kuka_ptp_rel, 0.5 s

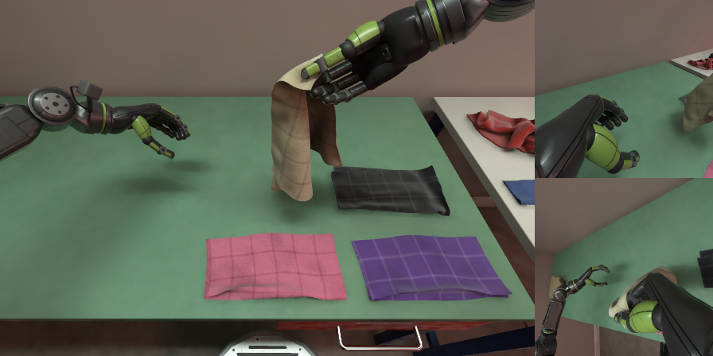R joints 126 53 -112 107 142 -47 81, 433 -56 1213, -34 91 -25, 72 8 -69, 0, tips 15 41 125, 21 52 126, 4 49 127, -13 47 122, -28 49 109. L joints 70 63 -76 91 117 -43 7, 527 210 989, -18 -63 -76, -96 30 -2, 50, tips 15 -14 125, 21 -79 125, 4 -79 125, -13 -80 122, -28 -82 110. Torso joints 440. Base. Head 0 52. Camera 99 1 1402, 62 0 -79, 0 -100 0

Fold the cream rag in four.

R: PTP_REL {A1 1.32, A2 -0.55, A3 -0.91, A4 -1.64, A5 1.92, A6 -0.57, A7 -0.93}
L: PTP_REL {A1 -9.49, A2 9.04, A3 1.83, A4 9.04, A5 13.45, A6 10.83, A7 -3.83}
L: GRIP(50.3)
